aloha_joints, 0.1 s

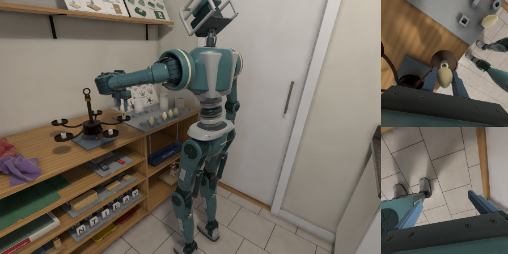R joints 1 26 -84 34 -155 9 60, 83 -329 482, 0 0 -100, 0 -100 0, 110. L joints 71 43 -78 89 -104 88 158, 504 226 978, 0 -1 -100, -92 -40 1, 33. Torso joints 501. Base. Camera -626 871 1421, 60 -69 -41, -74 -67 5
[1.234, 0.748, -1.363, 1.553, -1.807, 1.540, 2.765, 0.30, 0.024, 0.460, -1.466, 0.596, -2.705, 0.158, 1.041, 1.00, 0.501, 0.000, 0.000, 0.000]

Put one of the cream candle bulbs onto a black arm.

[1.226, 0.741, -1.357, 1.542, -1.814, 1.537, 2.847, 0.22, 0.024, 0.460, -1.466, 0.597, -2.706, 0.158, 1.041, 1.00, 0.501, 0.000, 0.000, 0.000]
